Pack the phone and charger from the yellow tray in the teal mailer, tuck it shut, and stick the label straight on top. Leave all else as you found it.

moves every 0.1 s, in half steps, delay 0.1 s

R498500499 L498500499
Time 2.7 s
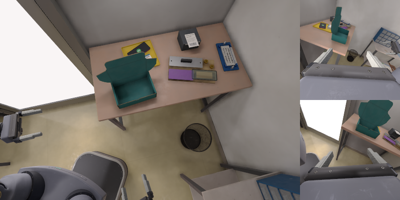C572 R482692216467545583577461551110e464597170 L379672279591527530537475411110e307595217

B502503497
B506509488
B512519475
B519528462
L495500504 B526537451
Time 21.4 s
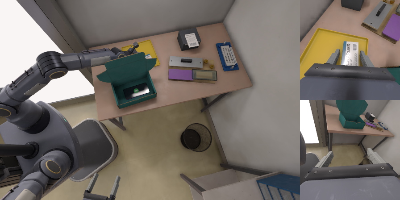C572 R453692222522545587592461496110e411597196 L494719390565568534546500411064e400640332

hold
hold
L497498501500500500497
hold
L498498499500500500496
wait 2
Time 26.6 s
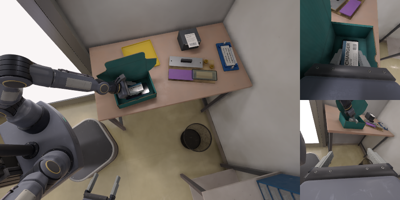C572 R453692222522545587592461496110e411597195 L481714337569568524533500406050e389615311

L498510499
hold
hold
hold
hold
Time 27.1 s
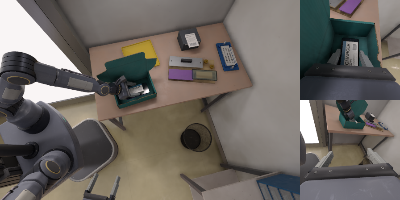C572 R453692222522545587592461496110e411597195 L481716336569568525533500406061e390617315

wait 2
L483456494
L466416487500500500460
L455398478500500500460
L447414475500500500460
L432438466500500496500
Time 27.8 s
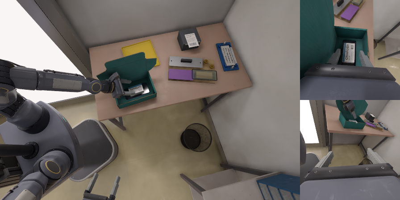C572 R453692222522545587592461496110e411597195 L474700333569568525533500406054e381608303

L414462460501500494460e417450511
L406474458501500494468e416458515
L402476450501500494500
L403478448504500493500
L409482453503500495500
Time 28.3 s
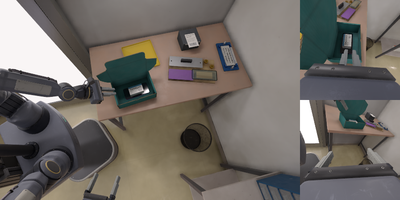C572 R453692222522545587592461496110e411597195 L449690320573563526533500406000e354594303

L442490472
L476496493
hold
L500500500501500498500
hold
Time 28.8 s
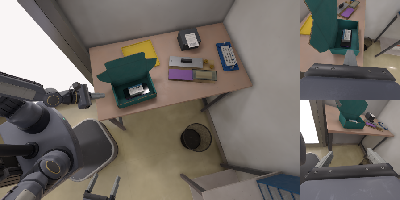C572 R453692222522545587592461496110e411597196 L442689316574562526533500406000e348592303

hold
hold
B500496503
B501490509
B501482516
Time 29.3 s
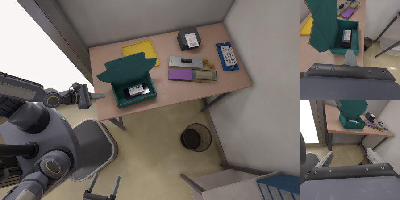C572 R453692222522545587592461497110e412597195 L442689316574561526534500406000e348592303

B502475522
B502468528
B503462534
B503455540
B504449545
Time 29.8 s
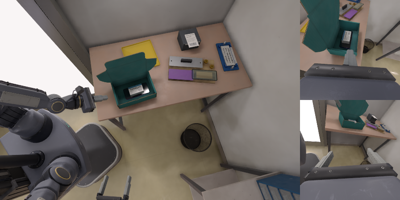C572 R469692221512545589592461508110e431597189 L446689313571561535544500410000e356592289

B505445548
B506441552
B506437556
B507434559
B507432561
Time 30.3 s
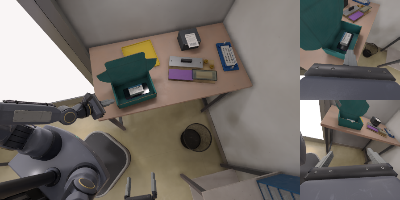C572 R496692223494545589589461526110e465597184 L456689308562561548561500421000e372592267

B508427565
B508428564
B508426565
B507429563
B507428564
